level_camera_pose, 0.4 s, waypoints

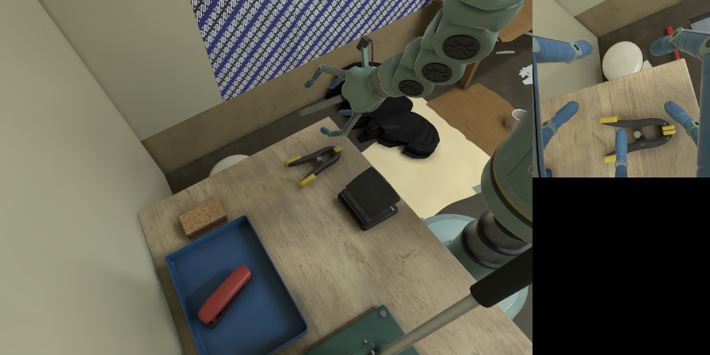R 60 610 579, -50 73 47, 52 68 -51, 104, tips 0 -58 192, 56 -18 191, 34 47 192, -34 47 192, -55 -18 192. Camera 774, -11 84 53, 99 13 0
R515653395450573547552568449104t500500500i500500500m500500500r500500500l500500500

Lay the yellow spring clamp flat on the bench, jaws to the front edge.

R516651396447567552548574454104m500501500
